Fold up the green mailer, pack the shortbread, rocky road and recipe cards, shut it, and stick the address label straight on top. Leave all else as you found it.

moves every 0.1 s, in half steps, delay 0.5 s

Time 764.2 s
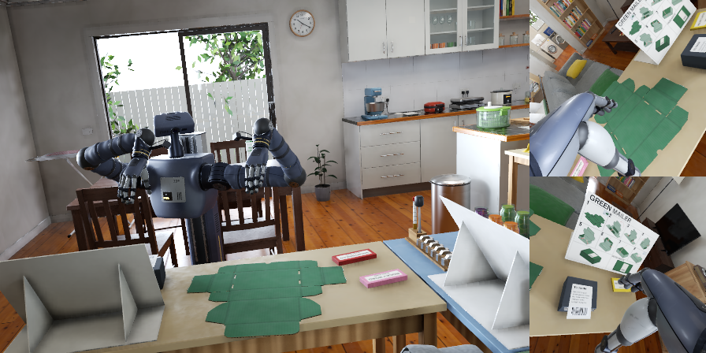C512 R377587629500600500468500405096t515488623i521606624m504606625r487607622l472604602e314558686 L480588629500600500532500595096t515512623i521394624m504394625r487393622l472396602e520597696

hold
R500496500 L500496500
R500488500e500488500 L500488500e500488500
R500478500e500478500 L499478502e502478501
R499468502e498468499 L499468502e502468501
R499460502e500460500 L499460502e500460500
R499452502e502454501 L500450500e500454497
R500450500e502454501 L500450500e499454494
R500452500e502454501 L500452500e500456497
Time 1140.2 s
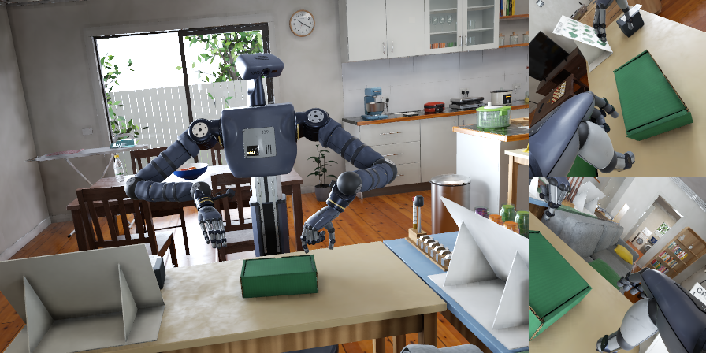C512 R447624588511593466528464411085t516499624i521598626m504599625r488599622l472595607e363586666 L527627569500600500599500515041t515492624i515415625m506457574r490460566l479461560e596586634

R418496555491504498500t500501500i500495500m500495500r500495500l500497500
R418496555494504498500t500499500r500496500e503382500
R418496555493504497500t501509499i500496499m500498499e509404502
R416496553491506498500t501500500i500498500m500499500
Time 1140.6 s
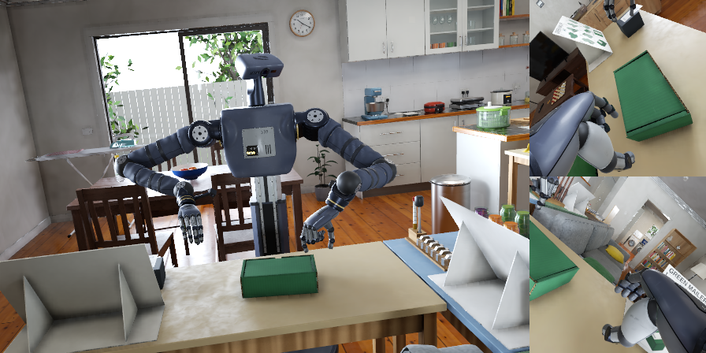C512 R427623601511591459524458413053t515516624i521583626m504584625r488585622l472581609e351565683 L527626569500600500599500515041t515492624i515415625m506457574r490460566l479461560e596586634

R415498555491506498500t500507499i500495499m500497499
R415498555493506497500t499498500i500501500m500499500
R416498553493504497500
R416498553491504498500t500497501
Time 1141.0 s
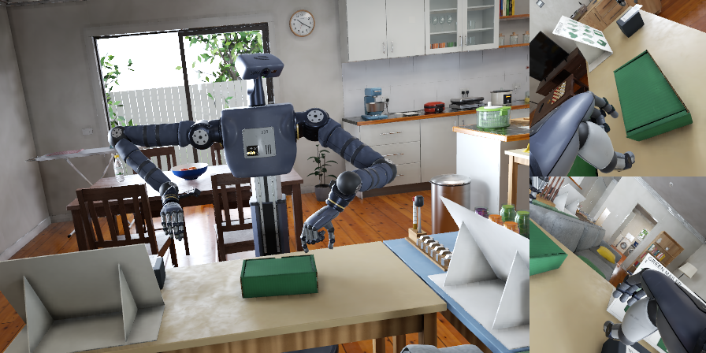C512 R409622613511588454522453415040t515519624i521574626m504575625r488575622l472575609e349536686 L527627569500600500599500515041t515492624i515415625m506457574r490460566l479461560e596586634

R434498544493504499500
R467498522
hold
hold
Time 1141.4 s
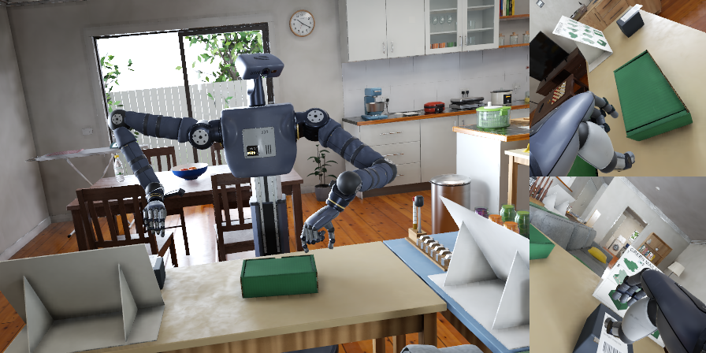C512 R391621625511585448517447417032t515524624i521570625m504572625r488573622l472575609e351522686 L527626569500600500599500515041t515492624i515415625m506457574r490460566l479461560e596586634

hold
hold
R494530511484506497500
R491558521469508493500
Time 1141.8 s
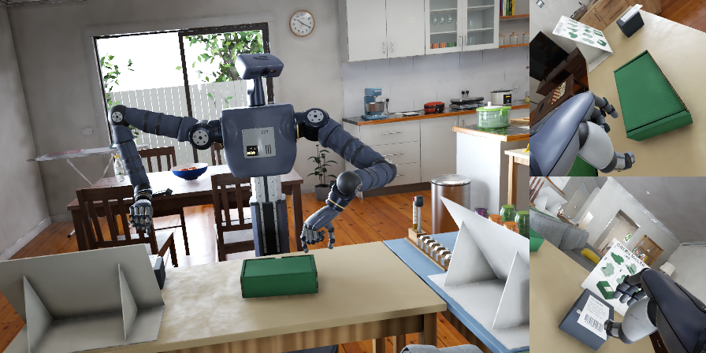C512 R377620634510582444515443419036t515521625i521572625m504573625r488573622l472575609e352519686 L527626569500600500599500515041t515492624i515415625m506457574r490460566l479461560e596586634

R492572519464508494500
R492572509465508495500
R501568493470504496500
R506558477474502497500
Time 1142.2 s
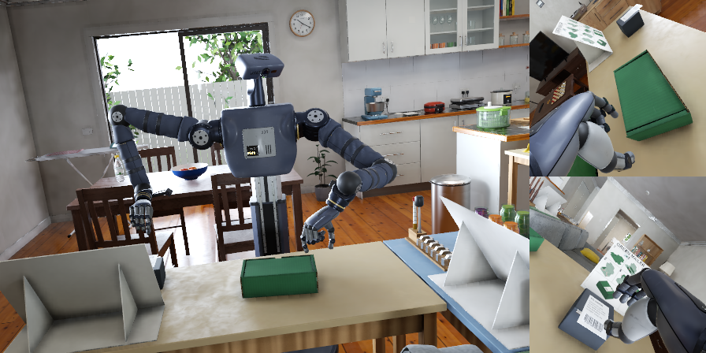C512 R377620634510582444515443419036t515521625i521572625m504573625r488573622l472575609e352519686 L527627569500600500599500515041t515492624i515415625m506457574r490460566l479461560e596586634

R506540464483502499500
R505522458490500500500
R505508455
R504502460
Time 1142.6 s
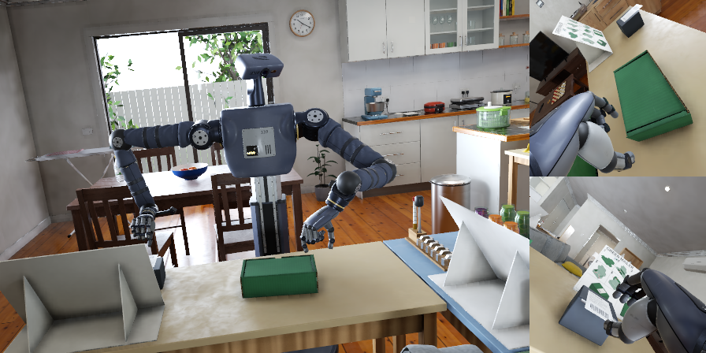C512 R375634637509565425508424436036t515521625i521572625m504573625r488573622l472575609e348546689 L527626569500600500599500515041t515492624i515415625m506457574r490460566l479461560e596586634

R503500477
R502500491
hold
hold
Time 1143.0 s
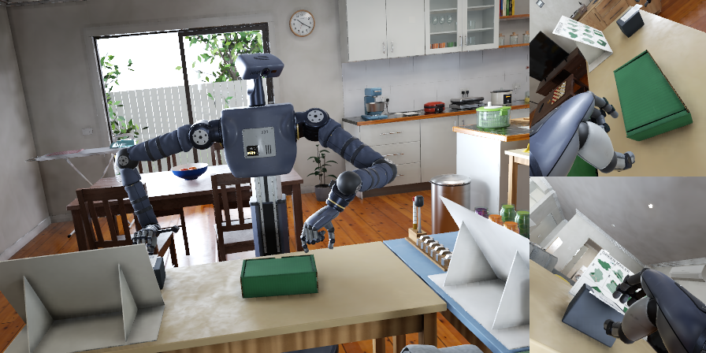C512 R377643629510553416506415448036t515521625i521572625m504573625r488573622l472575609e351563690 L527626569500600500599500515041t515492624i515415625m506457574r490460566l479461560e596586634

Rt500505499i500497500m500497500r500495500l500496500
Rt500506499i500496500m500496500r500494500l500495500
Rt500505500i500496500m500496500r500494500l500495500
Rt500503500i500496500m500496500r500494500l500495500
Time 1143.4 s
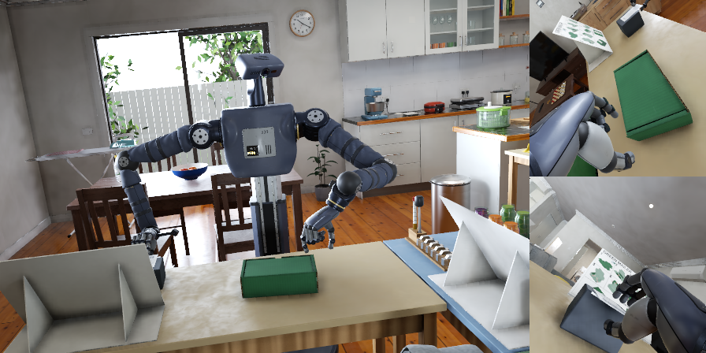C512 R377643623510553416506415448036t515521625i521572625m504573625r488573622l472575609e351565689 L527627569500600500599500515041t515492624i515415625m506457574r490460566l479461560e596586634

Rt500502500i500496500m500496500r500494500l500495500
Rt500503500i500496500m500496500r500494500l500495500
Rt500503500i500496500m500496500r500494500l500495500
Rt500503500i500496500m500496500r500494500l500495500
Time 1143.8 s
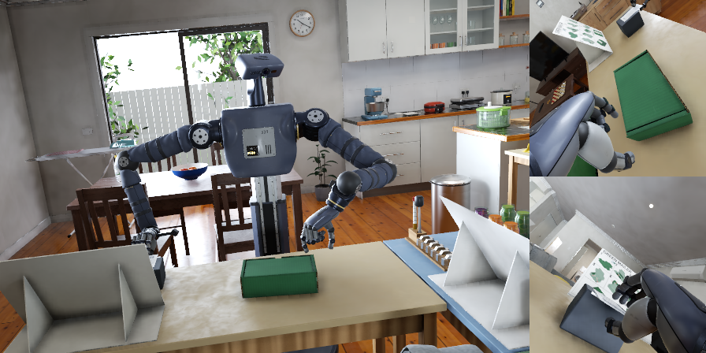C512 R377643623510553416506415448029t515526624i521569625m504570625r488568622l472571609e351564689 L527627569500600500599500515041t515492624i515415625m506457574r490460566l479461560e596586634

Rt500503500i500496500m500496500r500494500l500495500
Rt500504500i500496500m500496500r500494500l501495500
Ri500496500m500496500r500494499l501495500
Rt499504500i500495500m500496500r500499499l500495500
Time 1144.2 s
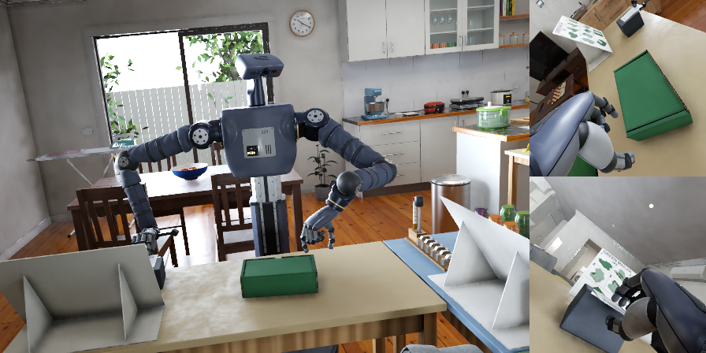C512 R377643623510553416506415447020t515529624i521564625m504564625r488560622l472564609e351564689 L527627569500600500599500515041t515492624i515415625m506457574r490460566l479461560e596586634

Rt499504500i500495500m500496500r500500499l500495500
Rt500504500i500495500m500496500
Rt500504500i500500499m500501500
Rt500504500i500501499m500501499
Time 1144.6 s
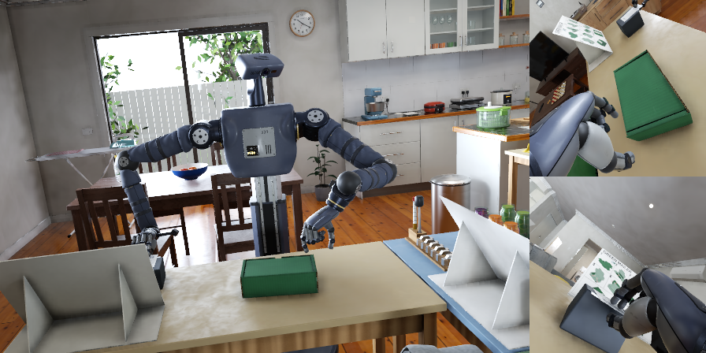C512 R377643623510553416506415448011t516533624i521559625m504559625r487555623l473558609e351564689 L527626569500600500599500515041t515492624i515415625m506457574r490460566l479461560e596586634

Rt500505500
Rt500503499i500495499m500497499r500499500
Rt501510496i499491498m500495499r500498499
R500500500t502517492i499487496m501493498r501496498
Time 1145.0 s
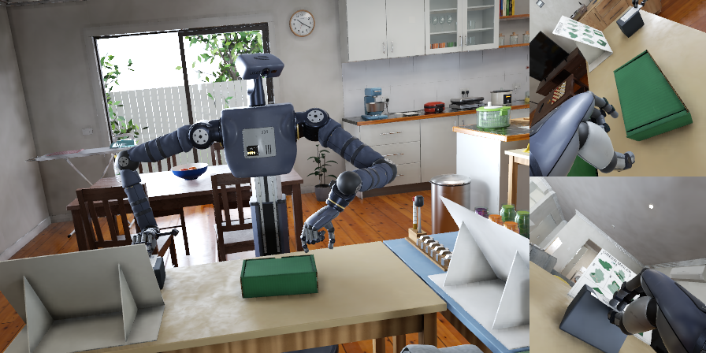C512 R377643623510553416506415448004t515537624i521556626m504557626r487555622l472553609e351564689 L527626569500600500599500515041t515492624i515415625m506457574r490460566l479461560e596586634

Rt502518492i499487495m501493497
Rm501492497
Rt502514494i499487495r500498499
hold
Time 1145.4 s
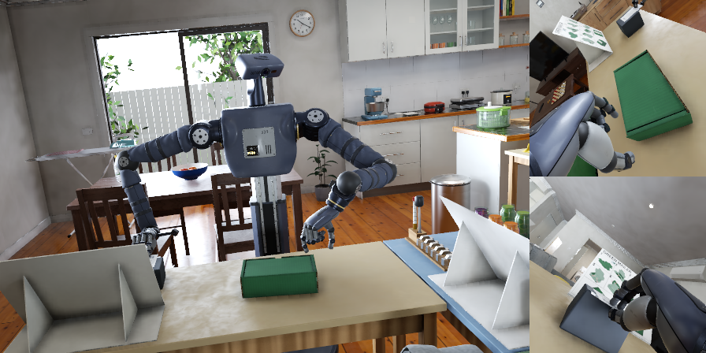C512 R377643623510553416506415448002t515540624i521556625m504557625r487555622l472553609e351564689 L527626569500600500599500515041t515492624i515415625m506457574r490460566l479461560e596586634

Rm500493497
R500502503
R500486500 L496502502
R500468500 L492504504500498500500
R500452500 L491506505
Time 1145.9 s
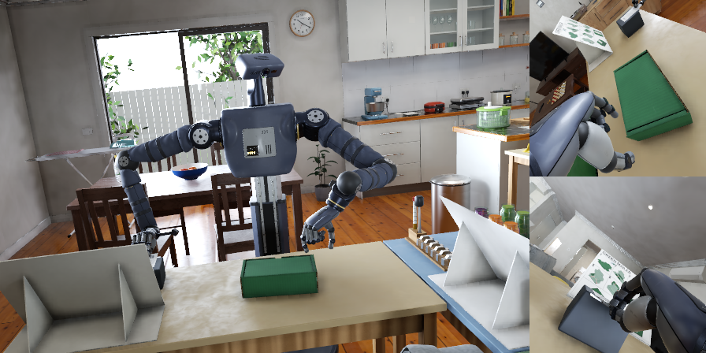C512 R377642623510552415506415448000t515543623i520555625m505556625r488554621l472553609e351564689 L527627569500600500599500515041t515492624i515415625m506457574r490460566l479461560e596586634

R500446500 L492506507500498500500
R501440496 L493506505
R501434493 L492506504500498500500
R500432490 L492506504
